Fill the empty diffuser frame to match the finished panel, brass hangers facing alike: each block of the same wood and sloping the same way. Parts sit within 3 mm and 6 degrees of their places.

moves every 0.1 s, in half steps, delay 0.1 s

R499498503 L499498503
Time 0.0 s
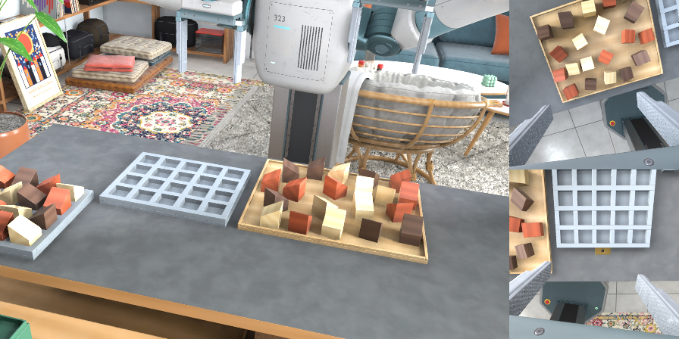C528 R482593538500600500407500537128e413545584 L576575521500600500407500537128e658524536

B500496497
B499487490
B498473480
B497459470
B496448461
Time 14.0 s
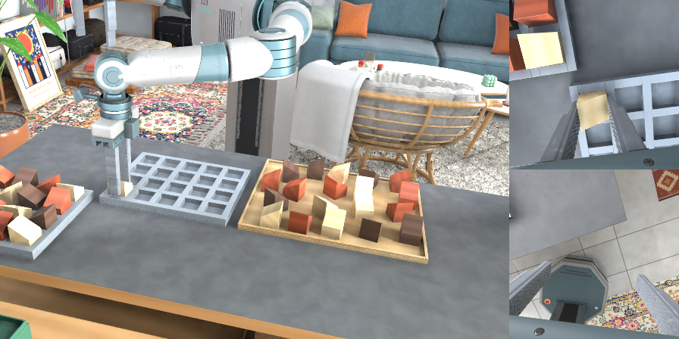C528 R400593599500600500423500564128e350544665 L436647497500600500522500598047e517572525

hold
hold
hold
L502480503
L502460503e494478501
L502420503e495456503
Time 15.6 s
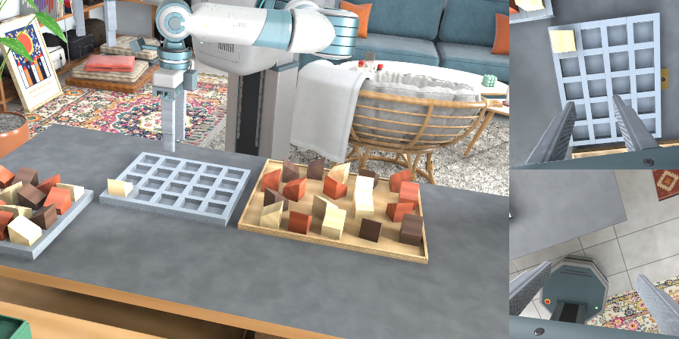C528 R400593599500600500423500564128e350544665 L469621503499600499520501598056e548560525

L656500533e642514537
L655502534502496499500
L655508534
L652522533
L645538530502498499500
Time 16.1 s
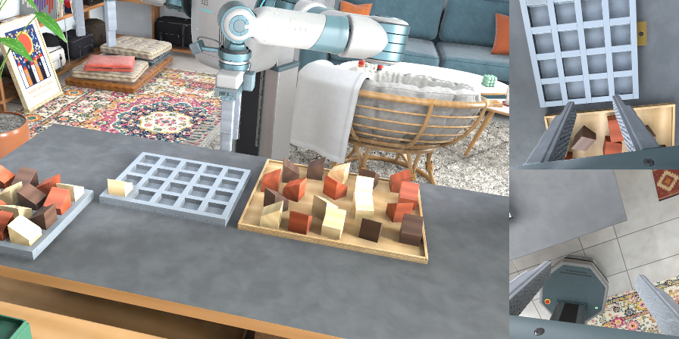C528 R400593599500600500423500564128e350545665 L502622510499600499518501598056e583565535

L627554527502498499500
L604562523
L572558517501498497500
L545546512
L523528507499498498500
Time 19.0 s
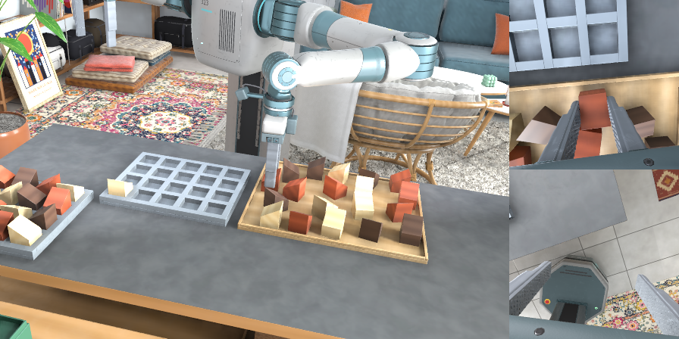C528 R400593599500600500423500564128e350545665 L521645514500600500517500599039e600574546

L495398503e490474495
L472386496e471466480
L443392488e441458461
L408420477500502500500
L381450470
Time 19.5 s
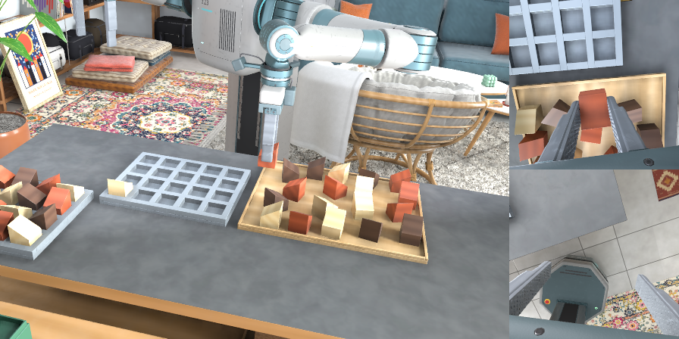C528 R400593599500600500423500564128e350545665 L515627512500600500517500599039e594568541

L364474466500502500500
L356488464500502500500
L356494464498504501500e360478445
L356496464e358478453
L356500464e355484460
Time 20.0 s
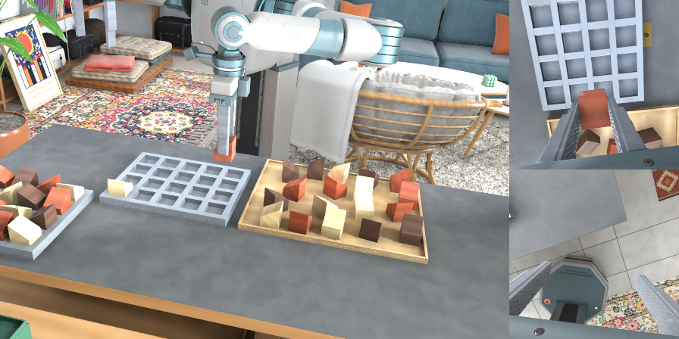C528 R400593599500600500423500564128e350545665 L491624505501600501519499598039e574564531

L356502464498502501500e353486468
L356510464498504501500
L359516465
L372526468
L392532473497502502500
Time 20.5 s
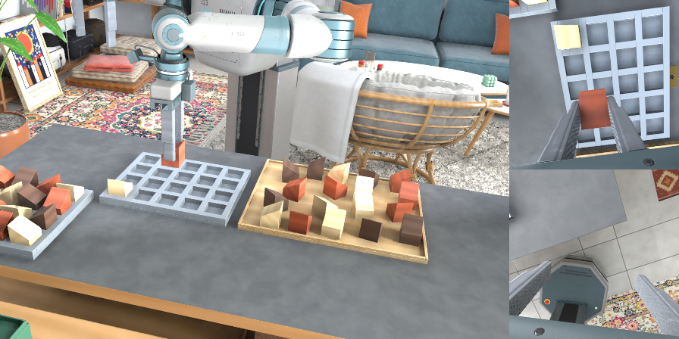C528 R400593599500600500423500564128e350545665 L463626498501600501521499598039e546561525

L423534482497502502500
L450528488
L475518494
hold
L496500500
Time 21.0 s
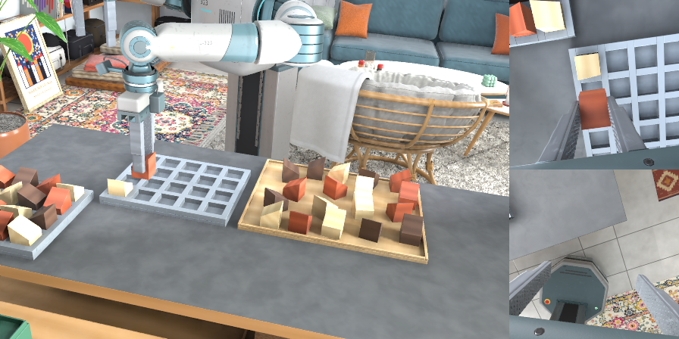C528 R400593599500600500423500564128e350544665 L450631494500600500522500598039e531564524

hold
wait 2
L501510502500502500500
L503524501
L503546501e492518498
L503560501
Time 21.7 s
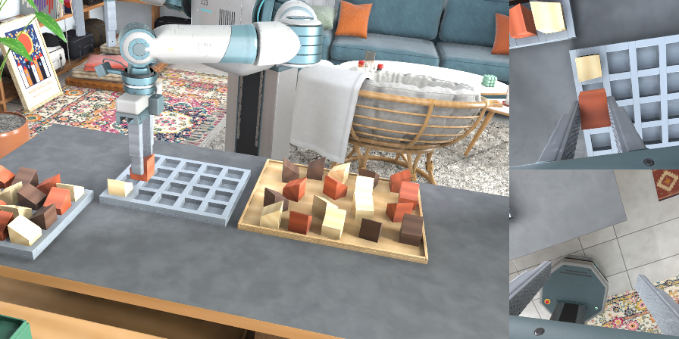C528 R400593599500600500423500564128e350545665 L450634494500600500522500597039e530566524

L501560502
L499550503
L499536503
L502528503
L502522503
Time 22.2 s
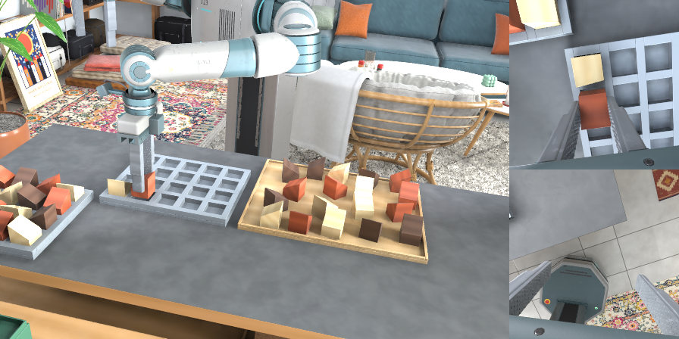C528 R400593599500600500423500564128e350544665 L450644494500600500522500597039e530569524

L502518503
L499512503
hold
hold
hold
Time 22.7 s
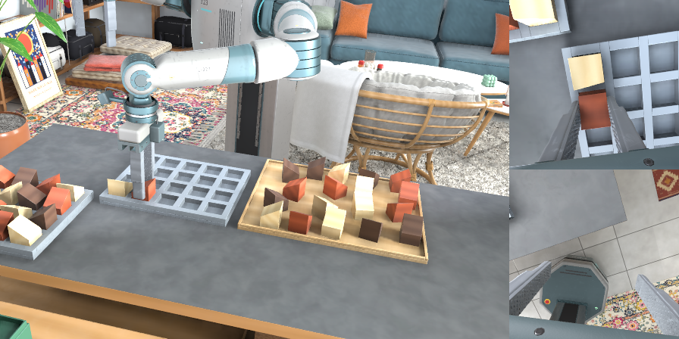C528 R400593599500600500423500564128e350544665 L450647494500600500522500597039e530571523

L501498502500500500510
L501498502500500500504
hold
hold
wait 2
L499482503
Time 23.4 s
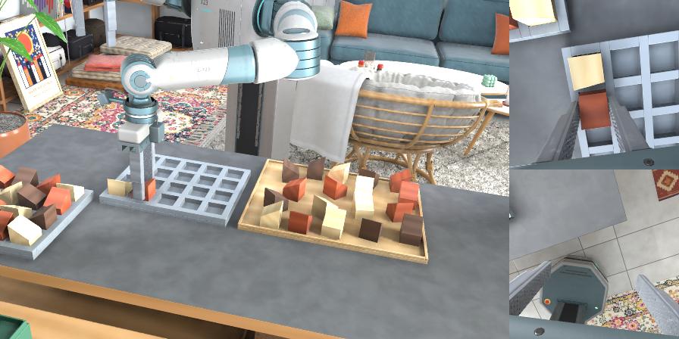C528 R400593599500600500423500564128e350544665 L450647494500600500522500597043e530572523

L499464503
L499428503
L507400503500498500500
L534390502500492500500e525448503
L568400500500482500511
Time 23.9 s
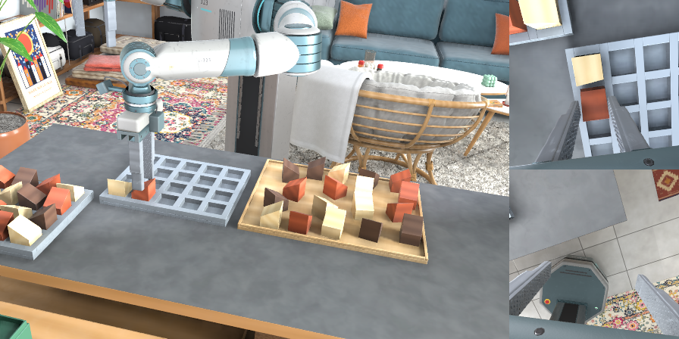C528 R400593599500600500423500564128e350544665 L450639494500600500522500597043e530568524

L605428499500472500500
L629458500500464500500
L643480499502460499500
L645490499502458499500
L647496498502458499500e625506524
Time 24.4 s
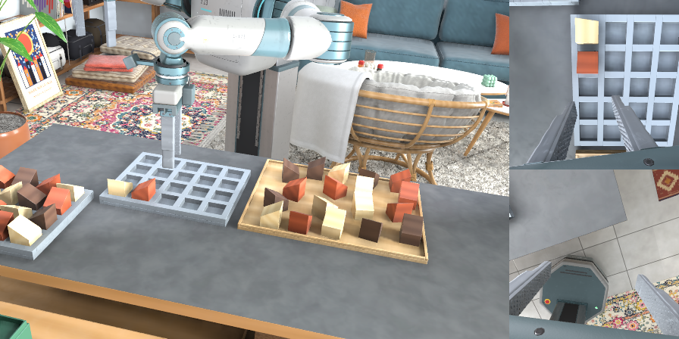C528 R400593599500600500423500564128e350544665 L469626493500600500505500600054e548562525

L648498500502458499500
L648500500500460500500
L648504500500460500500
L646514501502458499500
L642524502502458499500
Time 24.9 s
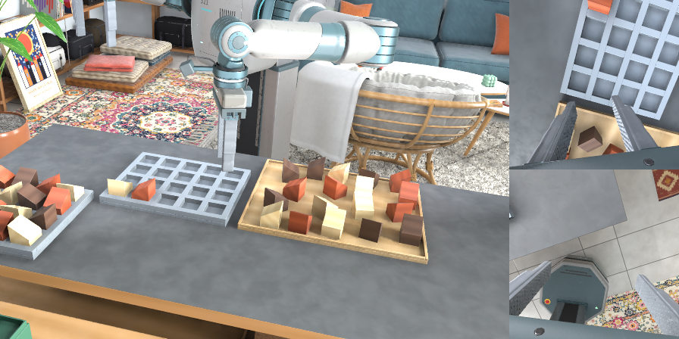C528 R400593599500600500423500564128e350544665 L500626493499600500475500597054e579565533

L625534500502458499500
L604542501499460498500
L574538501499464498500
L549532503499472498500
L527518502502482499500
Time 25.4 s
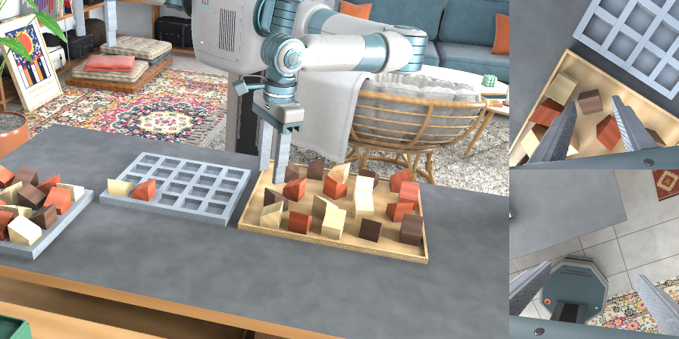C528 R400593599500600500423500564128e350545665 L520632493499600500452500588054e592570540

hold
L504500502500496500500
hold
L499498503
hold
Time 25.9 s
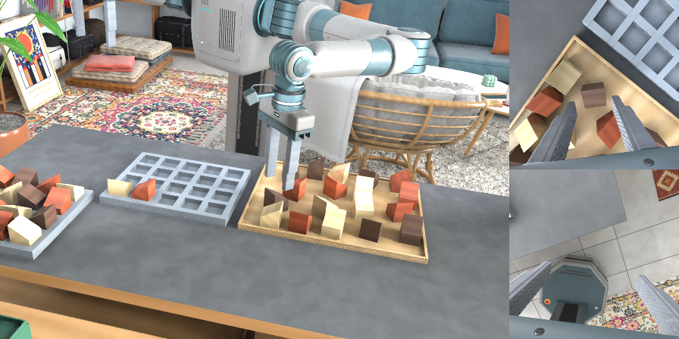C528 R400593599500600500423500564128e350545665 L524635493500600500445500583054e594571541

L499500503
L499510503500502500500
L497524502
L497544502
L499560503
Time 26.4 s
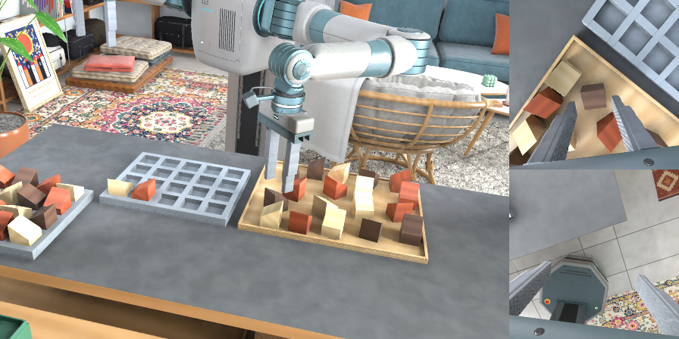C528 R400593599500600500423500564128e350544665 L524637493500600500445500584054e594571541

L499558503
L501544502e494502499
L499524503e496498498
L499510503
hold
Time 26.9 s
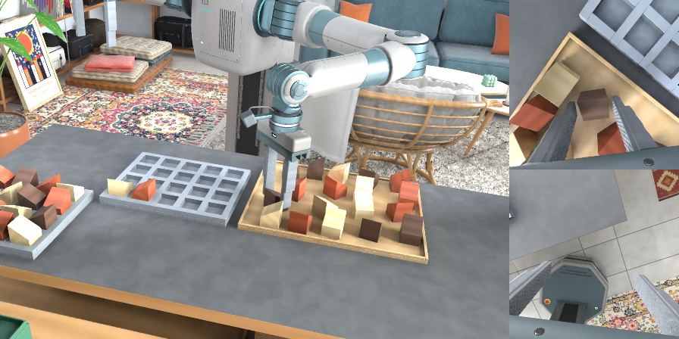C528 R400593599500600500423500564128e350545665 L523647492500600500445500584054e594573541

hold
hold
L501498502500500500473
hold
hold
hold
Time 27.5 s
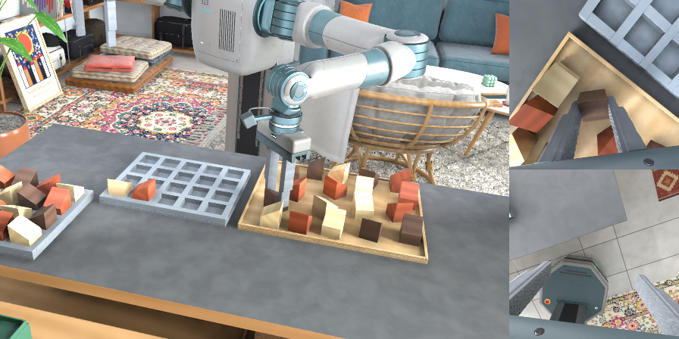C528 R400593599500600500423500564128e350545665 L523647493500600500445500584039e594572541

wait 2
L499482503
L499462503
L499428503
L495400503500498500500
L473386502500490500500
L445390503500480500500
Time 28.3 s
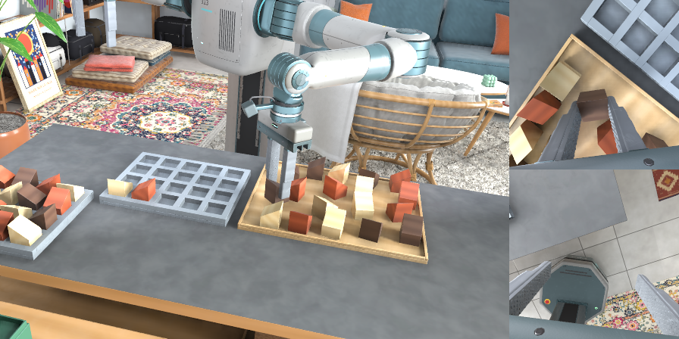C528 R400593599500600500423500564128e350545665 L523637492499600500445500583039e594570541

L409416502499468498500
L382446500501462497500e402462452
L363472500500458500500
L356488499500456500500
L355496501498454501500
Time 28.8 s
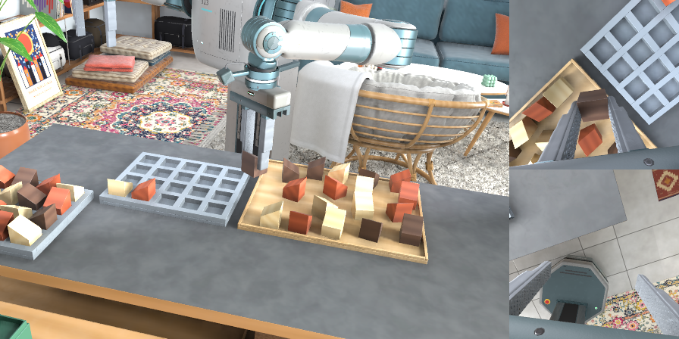C528 R400593599500600500423500564128e350545665 L504624492500600500428500569039e576564532

L355502501498454501500
L355510501498456501500
L357518501498456501500
L372528502498456501500e379502479
L393532502498456501500e397504486
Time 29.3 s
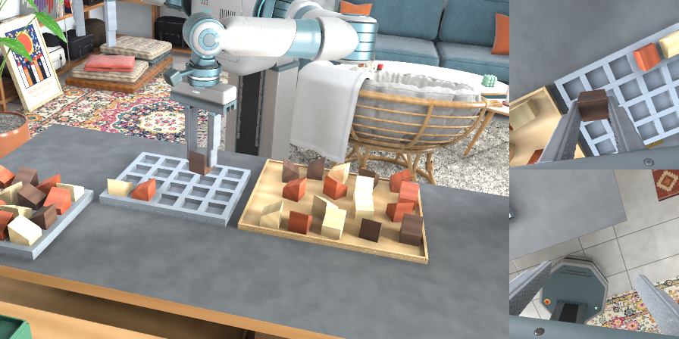C528 R400593599500600500423500564128e350544665 L479625491501600500412500547039e556562526

L424532502498460501500e424508491
L450526503499468503500e446510493
L473516502499480503500e469510496
Le483502499
L497500502500496500500
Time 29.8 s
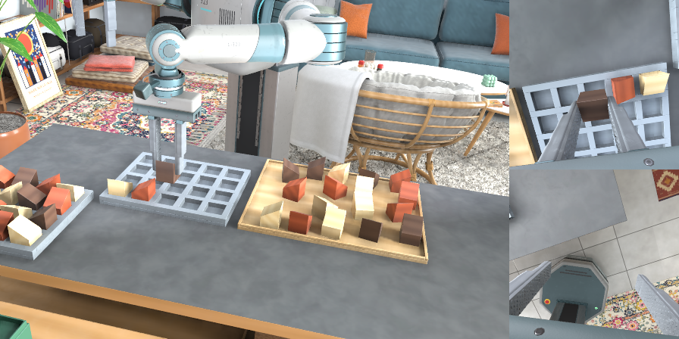C528 R400593599500600500423500564128e350544665 L463631491500600500403500523039e542563524

hold
hold
hold
L501510502
L503524501
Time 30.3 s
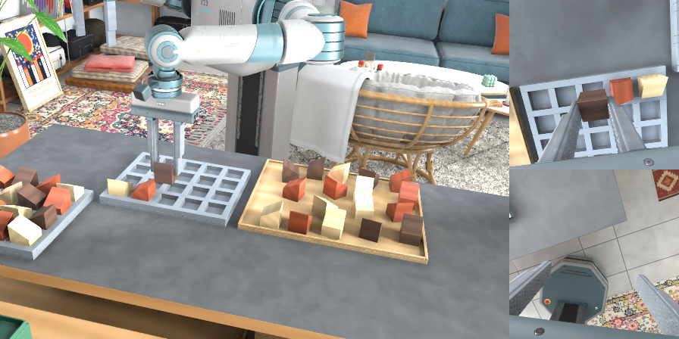C528 R400593599500600500423500564128e350545665 L463632491500600500403500522039e542563524

L503546501
L502560499
L501560502498500501500
L501550502
L499536503
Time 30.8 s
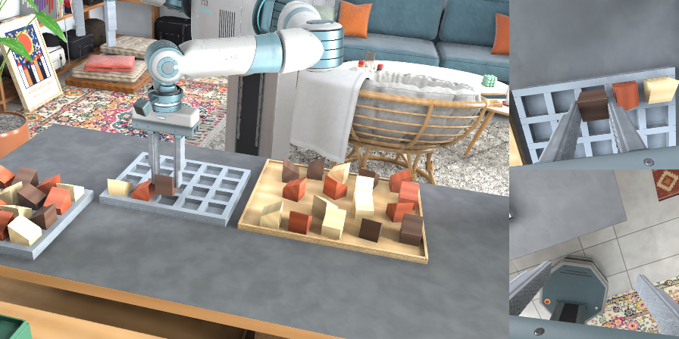C528 R400593599500600500423500564128e350545665 L463640490500600500403500522039e542567524

L500526504
L499522503
L499518503
hold
hold
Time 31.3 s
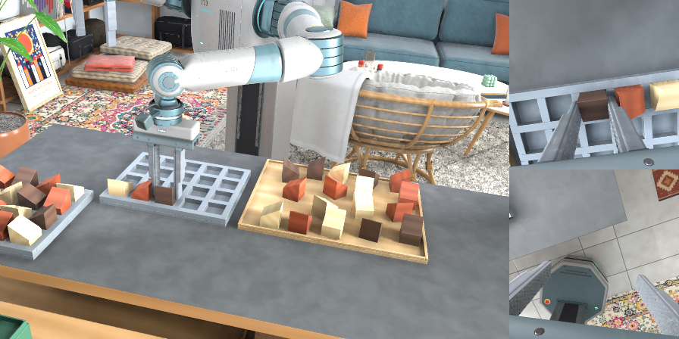C528 R400593599500600500423500564128e350545665 L463646490500600500403500522039e542570524

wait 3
L499500503
hold
hold
L499500503500500500510
L499500503500500500504
hold
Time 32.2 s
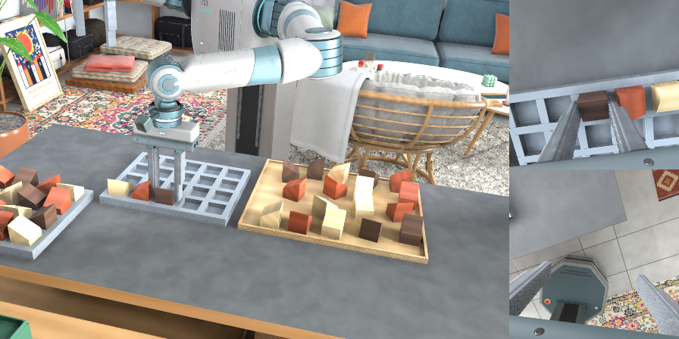C528 R400593599500600500423500564128e350545665 L463647491500600500403500522049e542570524

hold
hold
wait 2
L499480503
L499460503
L499422503e497466502
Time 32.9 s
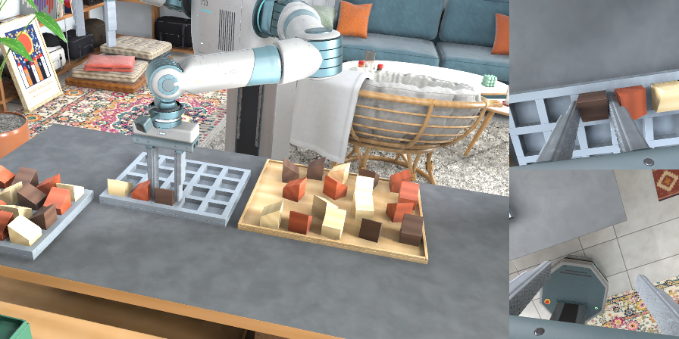C528 R400593599500600500423500564128e350545665 L463646490500600500403500522043e542570524

L509394504e502452503
L539386506e533446508
L577400511500500500513
L614432514
L639462515
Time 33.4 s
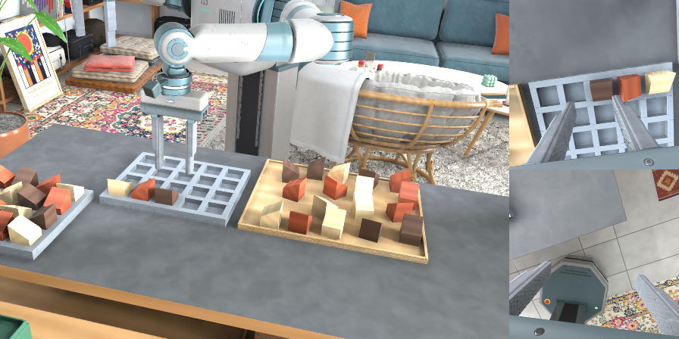C528 R400593599500600500423500564128e350544665 L469629491500600499403500522056e547562525

L649482516
L654494518
L654496518502502499500
L655498519
L654496520
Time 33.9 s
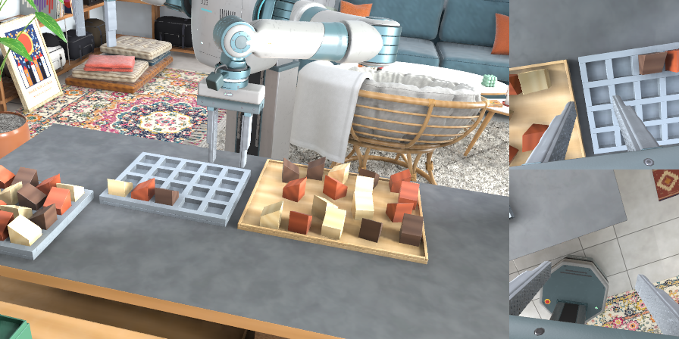C528 R400593599500600500423500564128e350545665 L498626494499600500403499523056e573564531

L653498519
L653498519
L654498518
L654498518501502497500
L655498519
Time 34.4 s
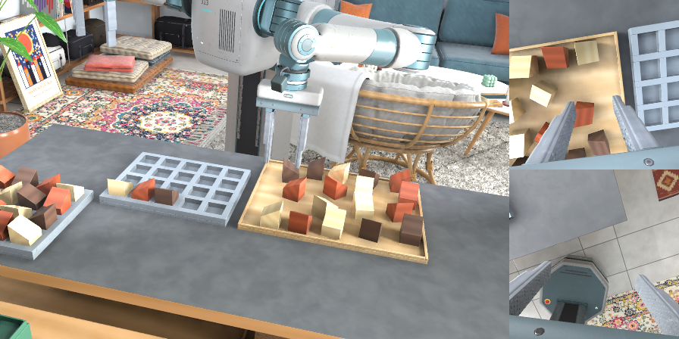C528 R400593599500600500423500564128e350545665 L531626497499600500403499524056e601570546

L653498519
L654498520
L654496518
L654498518e569534582
L654500518e564536580
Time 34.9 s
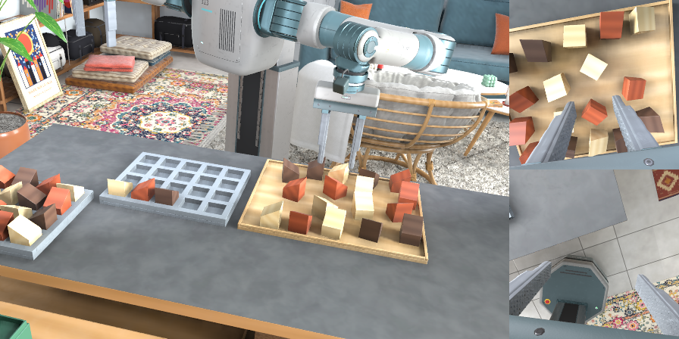C528 R400593599500600500423500564128e350545665 L558626500500600500403500524056e615575559

L653502519500502500500e556536576
L653512519e551534574
L648522519e545534573
L634534516
L613542515
